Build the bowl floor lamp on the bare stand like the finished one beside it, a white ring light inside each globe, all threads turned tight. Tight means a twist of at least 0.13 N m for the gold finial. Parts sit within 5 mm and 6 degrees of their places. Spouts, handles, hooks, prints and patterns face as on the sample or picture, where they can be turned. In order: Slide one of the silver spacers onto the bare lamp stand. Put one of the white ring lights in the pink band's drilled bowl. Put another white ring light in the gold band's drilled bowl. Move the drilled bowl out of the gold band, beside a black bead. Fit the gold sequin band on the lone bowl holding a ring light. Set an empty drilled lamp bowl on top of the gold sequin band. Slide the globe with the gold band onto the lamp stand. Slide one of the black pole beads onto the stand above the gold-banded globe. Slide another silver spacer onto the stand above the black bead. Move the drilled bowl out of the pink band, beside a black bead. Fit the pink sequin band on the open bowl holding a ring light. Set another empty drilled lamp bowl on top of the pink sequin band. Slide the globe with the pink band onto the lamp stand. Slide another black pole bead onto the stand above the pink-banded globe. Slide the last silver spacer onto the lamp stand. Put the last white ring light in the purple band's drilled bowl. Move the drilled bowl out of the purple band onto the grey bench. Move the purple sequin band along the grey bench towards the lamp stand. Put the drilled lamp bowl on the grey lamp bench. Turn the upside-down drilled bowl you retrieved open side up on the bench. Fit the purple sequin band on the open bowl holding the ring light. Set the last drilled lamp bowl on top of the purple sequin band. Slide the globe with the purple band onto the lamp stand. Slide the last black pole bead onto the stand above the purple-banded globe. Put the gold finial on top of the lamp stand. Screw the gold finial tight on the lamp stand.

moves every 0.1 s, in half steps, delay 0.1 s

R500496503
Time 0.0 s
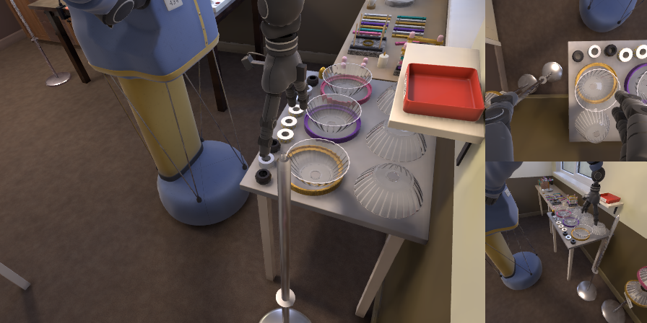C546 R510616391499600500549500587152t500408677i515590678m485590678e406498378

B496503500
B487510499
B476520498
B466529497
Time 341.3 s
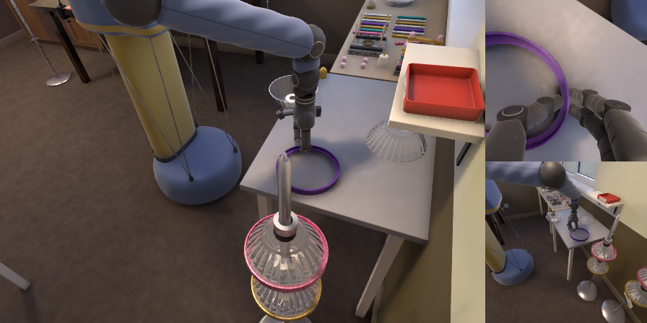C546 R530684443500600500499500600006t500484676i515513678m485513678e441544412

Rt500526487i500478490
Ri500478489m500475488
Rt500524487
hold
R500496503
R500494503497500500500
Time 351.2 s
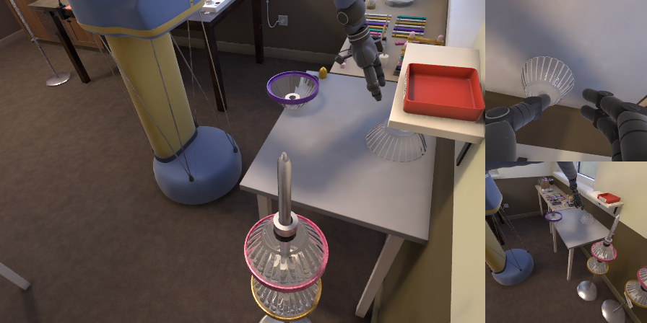C546 R593650465542590487526502597050t500463677i515536678m485535678e471520435

R549516462501502492500e508534503
R534520478499502493500e510532505
R522514489
R509506498499500496500
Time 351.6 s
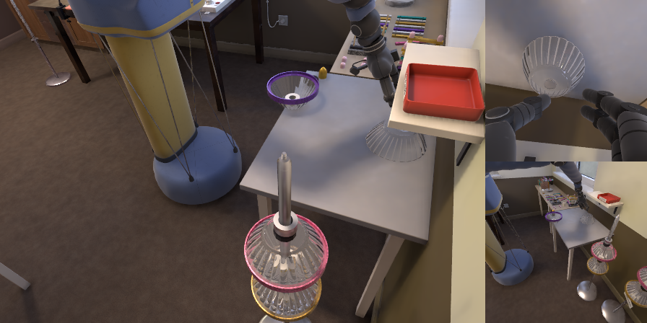C546 R603654457546588487527500596050t500463677i515536678m485535678e472525436

R501502501500500497500
hold
hold
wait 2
R500496506
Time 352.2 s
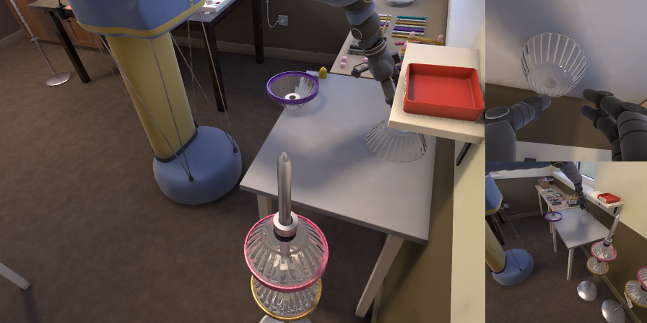C546 R603655456547587487527500596050t500463677i515536678m485535678e472526436

hold
hold
hold
R504508502
R510520499
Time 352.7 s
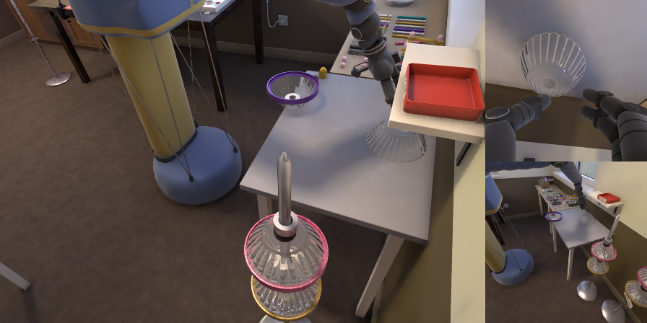C546 R604655457547587487527500596050t500463677i515536678m485535678e472526436

R516538497
R520548496
R514546498
R508532501
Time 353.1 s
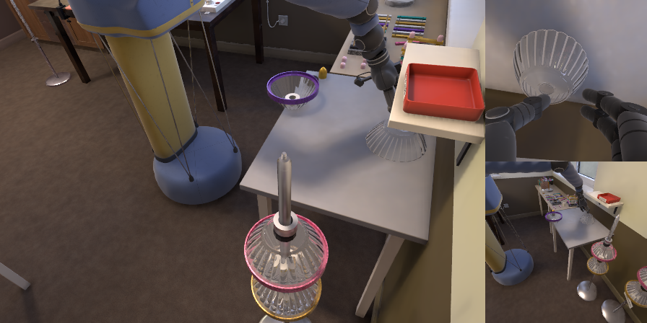C546 R607664456547588487527500596050t500463677i515536678m485535678e475533438

R503524500e513520512
R500520503e512518511
R500514506500500500500
R494510508501500504500
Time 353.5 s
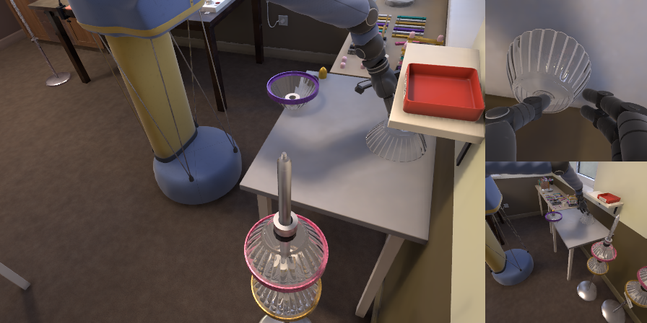C546 R608670455547587487527500596050t500463677i515536678m485535678e477537440

R483506517502500509500
R470502526503500516500
R458500537506500522500
R453498544507500526500
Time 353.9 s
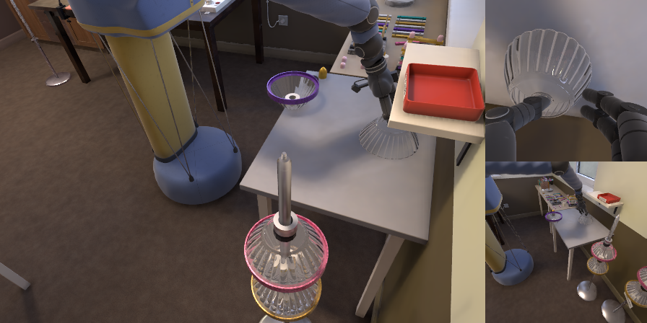C546 R604671459540591489527500596050t500463677i515536678m485535678e479537441

R449500548510500529500e522496525
R446502548512500529500e521500524
R445502546517500528500e515502516
R446498545518498527500
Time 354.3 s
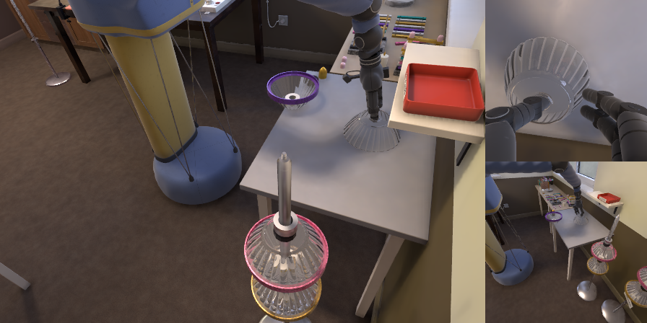C546 R592672469521598496527498596050t500463677i515536678m485535678e481535444

R452494540518498524500
R458494534517500519500
R470496524512500513500
R481496514506500510500
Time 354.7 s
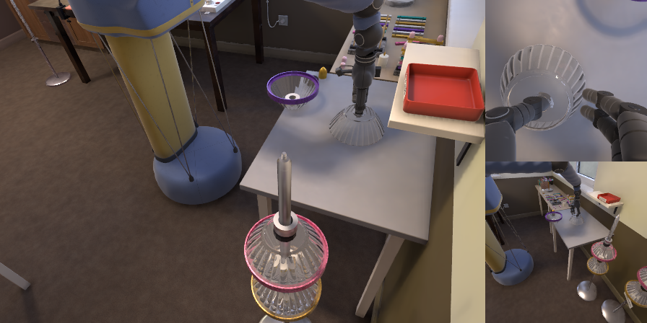C546 R582672477507599509527490596050t500463677i515536678m485535678e482535445

R491496508
hold
hold
Rt500504500i500496500m500495500
Rt500505500i500495500
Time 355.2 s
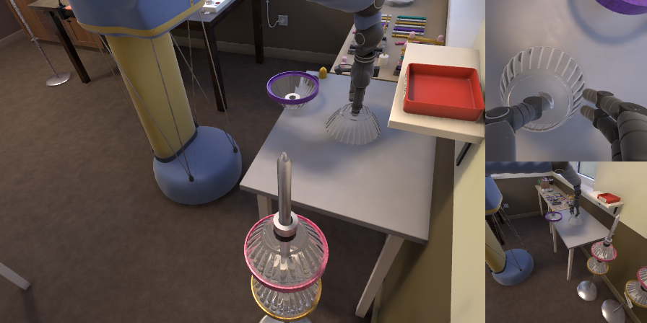C546 R580672478503599510527489596050t500463677i515536678m485535678e482536445

Rt500505500i500495500m500495500
Rt500501500i500495500m500495500
Rt500499500i500495500m500495500
Ri500495500m500495500
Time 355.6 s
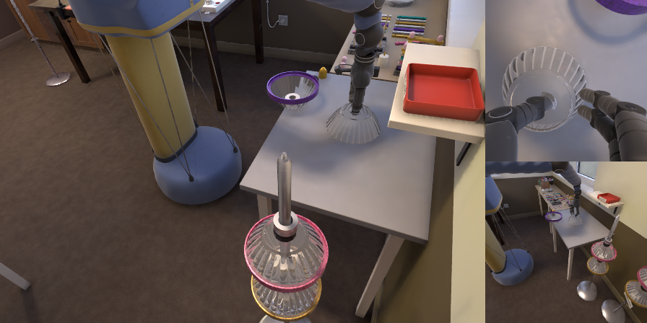C546 R580672478503599510527489596040t500467677i515530678m485530678e482536445

Ri500495500m500495500
Ri500495500m500495500
Ri500495500m500495500
Ri500495500m500499500
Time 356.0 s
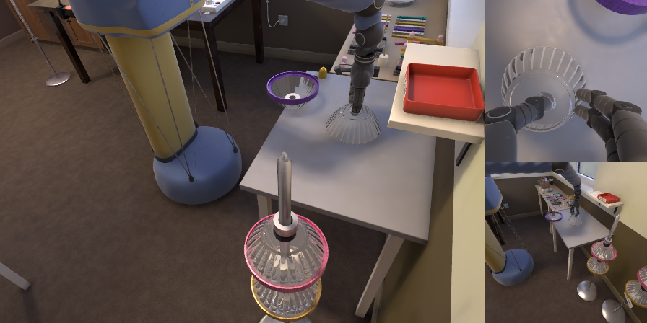C546 R580672478503599510527489596036t500466677i515525678m485524678e482536445

Ri500495500
Rt500503499i500499499m500498499
Rt500507498i500497498m500495498
Rt500510498i500495498m500493498
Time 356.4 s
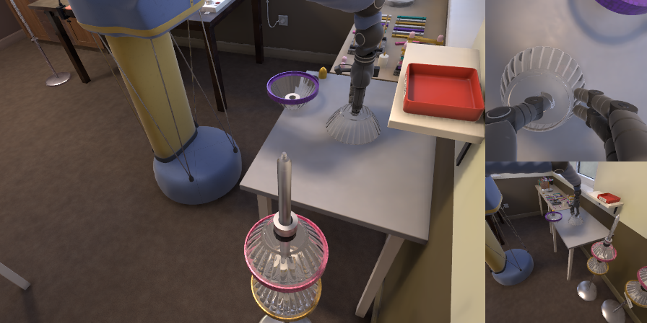C546 R580672478503599511527489596035t500465677i515522679m485523678e482536445

R498498504500500500500
Rt500507498
Ri500494498
hold
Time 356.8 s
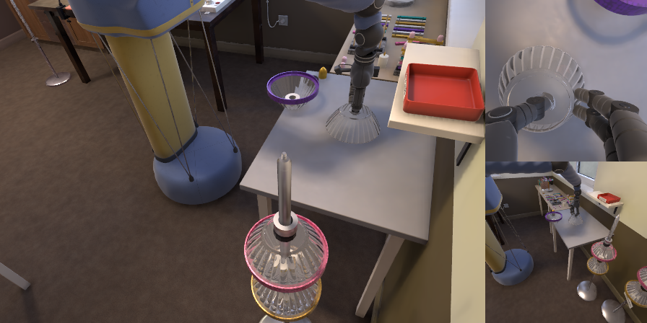C546 R580672478503599511527489596032t500468676i515522678m485522678e482536445

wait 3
R499500501
hold
hold
R499498501
hold
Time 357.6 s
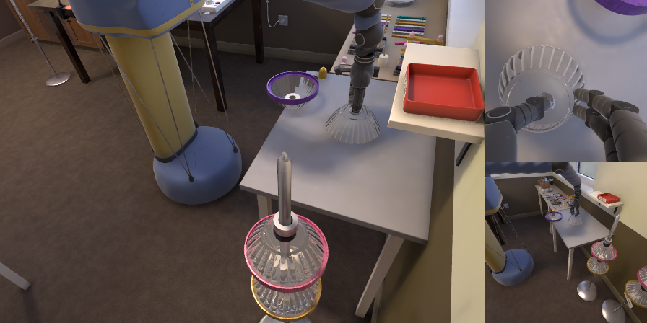C546 R580672478503599511527488596032t500467676i515522678m485522678e482536445

R499496501
R499488501
R499476501
R500458503
R500442506e497468500
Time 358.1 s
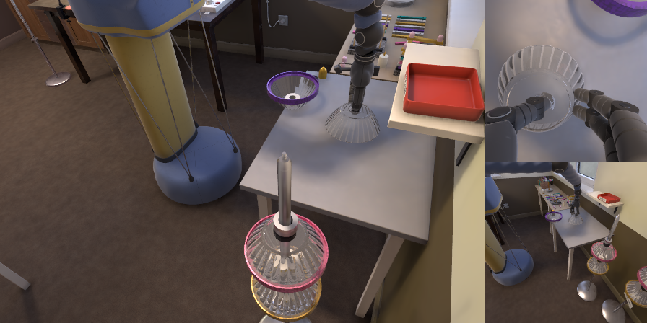C546 R580670478503599511527489596032t500468676i515522678m485521678e481535444

R494432511500500500500e492458497
R485428519e489460494
R471424531503500500500e478456484
R459420541e474458480
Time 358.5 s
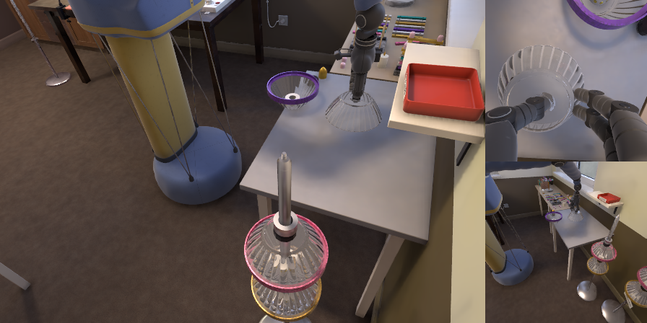C546 R579657479504599511527489596032t500468676i515522678m485521678e479526443

R443430556503500500500e468462475
R433440567503498500500e468470475
R425462572504498502500e470486475
R420476576506500500500e469492474
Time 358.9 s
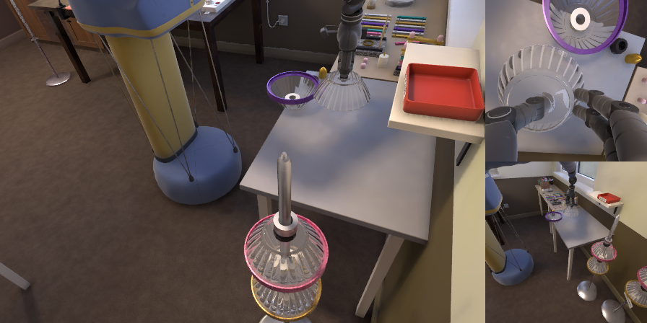C546 R568643490505599512527487595032t500468676i515522678m485521678e471516437

R417494576
R417504576504500502500
R423512573
R431518564504500502500e492520488
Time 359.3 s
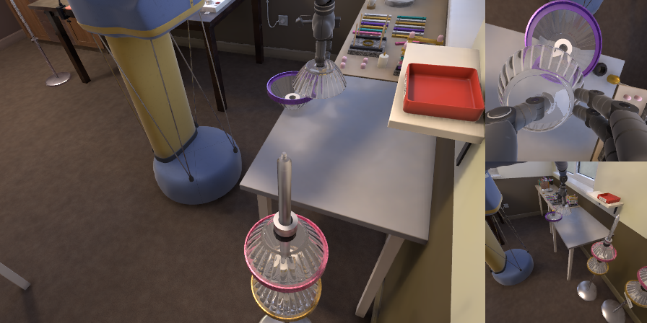C546 R551640505505599515527484595032t500468676i515522678m485521678e465515432

R449514548e495516491
R470508529e498512494
R486504515e500506500
Re499504499
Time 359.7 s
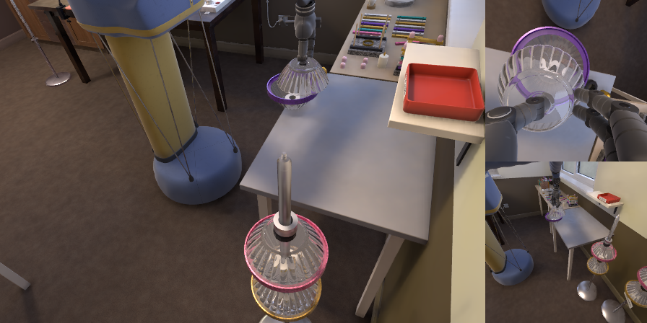C546 R539644515505599516527483595032t500468676i515522678m485521678e464518430

hold
hold
R495498507497500500500
R491498514493500501500
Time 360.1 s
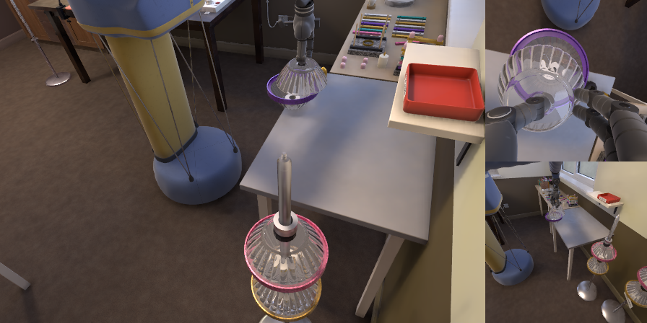C546 R539644516505598517527483595032t500468676i515522678m485521678e464518430

R483500523486500502500
R478502530480500504500
R475504535479500503500
R477506531480500504500
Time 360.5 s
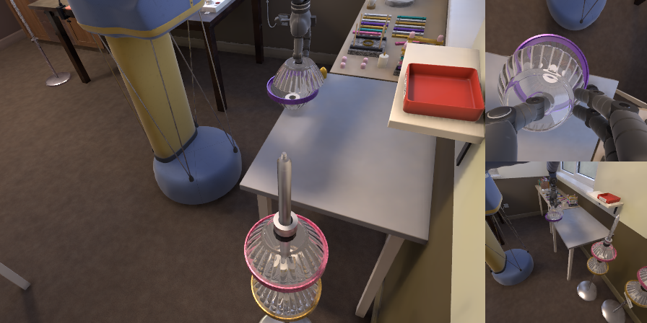C546 R536644519503600508527491596032t500468676i515522678m485521678e470515436

R482512522486500505500
R491518514491500502500e527504527
R495522507e515510514
R500520506
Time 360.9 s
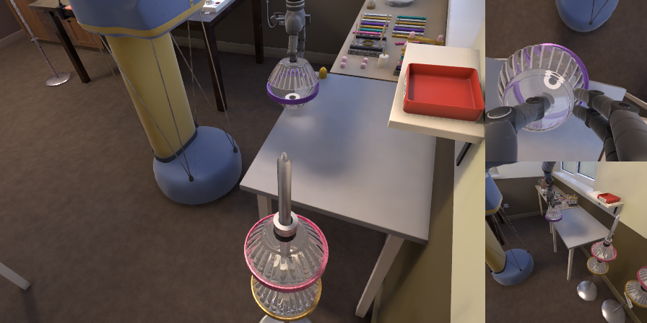C546 R532647523501600497527502596032t500468676i515522678m485521678e478514445

R501514507
R501504510
R501500510
R501498510
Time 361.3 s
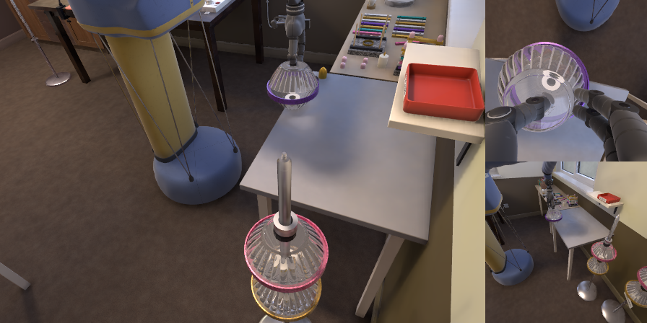C546 R532651524501600497527502596032t500468676i515522678m485521678e480516446

R501498507501500499500
R500498506
R499498501504500499500
R499498501504500499500
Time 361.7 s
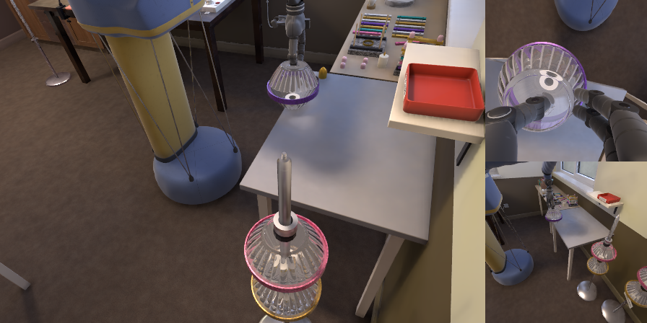C546 R533651526502600498527502596032t500468676i515522678m485521678e480516446

R499500499506500498500
R499502499509500498500
R498502494510500496500
R498502494509500498500
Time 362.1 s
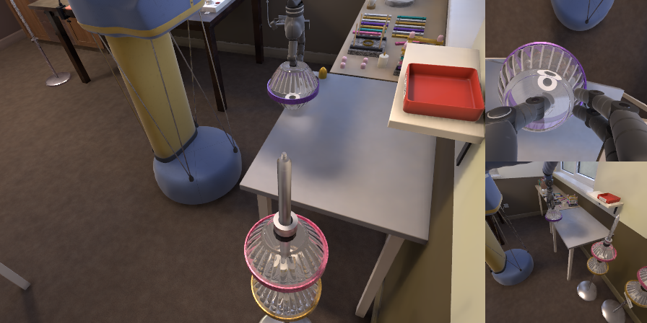C546 R533652525503600503527497596031t500468676i515522678m485521678e477518442

R497502497509500498500
R497502497507500496500
R497502497506500498500
R497502497504500499500
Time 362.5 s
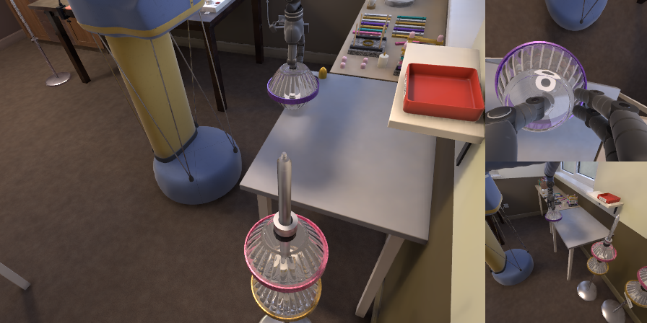C546 R532653524505599509527490596031t500468676i515522678m485521678e471521436

R499502499
R499502501501500499500t500505500i500496499
Rt500502500i500499500m500498500
R500498506t500499500i500501500m500501500
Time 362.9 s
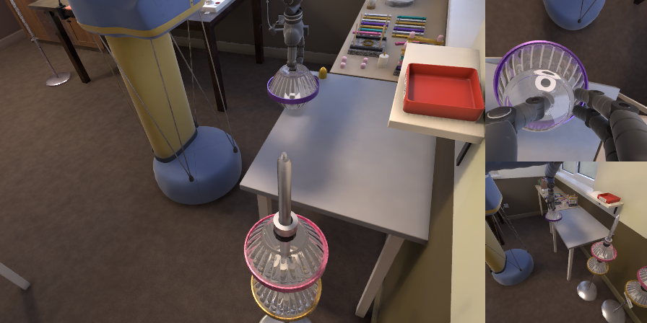C546 R532654523506599512527487595032t500467676i515522678m485521678e469523434

R501496507t500498499i500502500m500502500
R501494507t500497500i500503500m500504500
R501492507t500496500i500505500m500505500
R500488506t500488500i500517500m500517500
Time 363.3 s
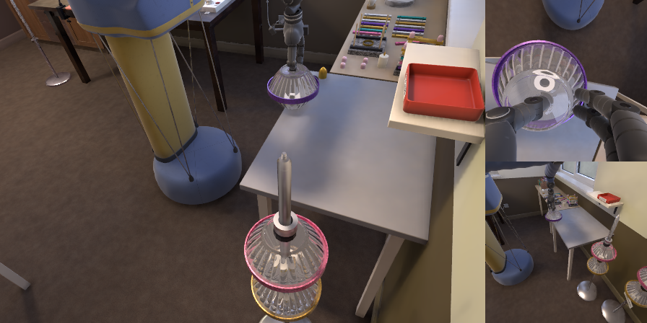C546 R532653524506599512527487595036t500464676i515523678m485523678e470523434

R500486506t500486500
R500484506
R500480506t500497500
R500478503t500503500m500502500e496486498
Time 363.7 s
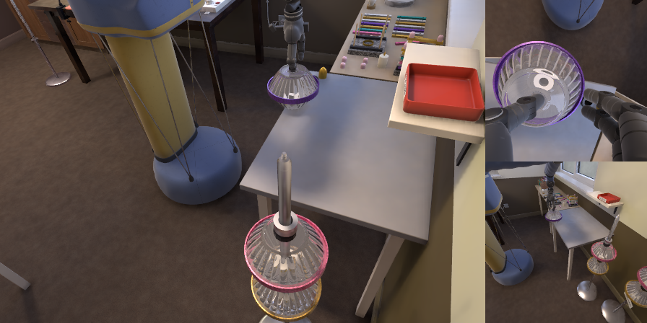C546 R532651524506599512527487595065t500451676i515539678m485538678e470522434

R500476503t500506500e497482503
R498476504t500506500
R498480504
R501482501
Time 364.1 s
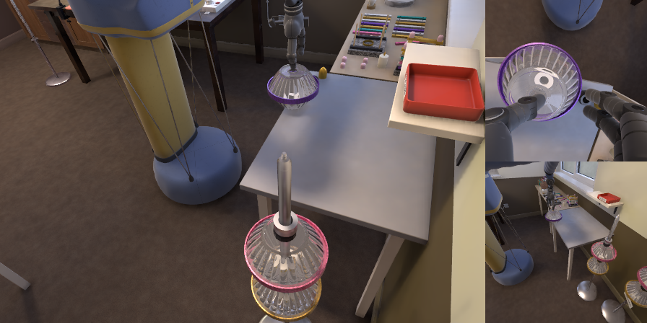C546 R532647525506599512527487595062t500456676i515540678m485540678e469518435

hold
R500496503
hold
hold
R500490503t500492500i500509500m500509500
